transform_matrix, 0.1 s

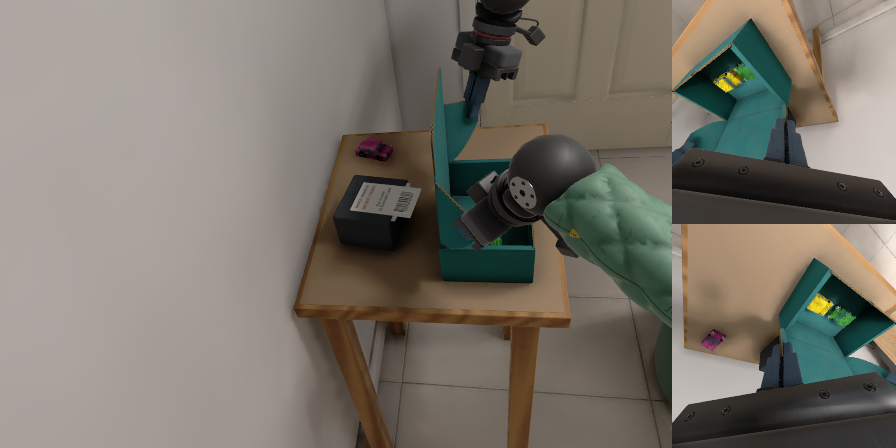R 694 -214 177, 35 15 -93, -39 92 0, 2. L 781 54 169, 28 -51 -82, 88 48 0, 2. Camera 933 581 755, 4 -72 -69, -97 14 -20
right matrix: -0.852 -0.390 0.350 0.694 -0.362 0.921 0.146 -0.214 -0.379 -0.002 -0.925 0.177; gripper: 0.002
left matrix: -0.389 0.879 0.276 0.781 0.717 0.477 -0.508 0.054 -0.578 0.000 -0.816 0.169; gripper: 0.002

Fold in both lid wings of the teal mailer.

right matrix: -0.898 -0.241 0.367 0.691 -0.224 0.970 0.090 -0.204 -0.378 -0.001 -0.926 0.176; gripper: 0.000
left matrix: -0.503 0.791 0.349 0.771 0.645 0.612 -0.457 0.048 -0.575 -0.004 -0.818 0.169; gripper: 0.000
